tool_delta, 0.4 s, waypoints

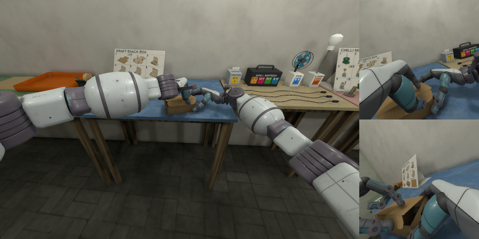R 67 407 736, -88 44 -20, -28 -14 95, 112, tips 22 -10 152, 30 127 154, 6 117 155. L 46 350 683, 36 86 37, 2 39 -92, 18, tips 22 -30 154, 23 -83 155, 8 -54 93. Base. Head -2 36. Camera 1239, 0 59 81, 100 0 0

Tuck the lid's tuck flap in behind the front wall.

R499500501500500500485t499519503i499492502m501488499 L499499500499500500494t498494498i500500500m500500499 B500500500
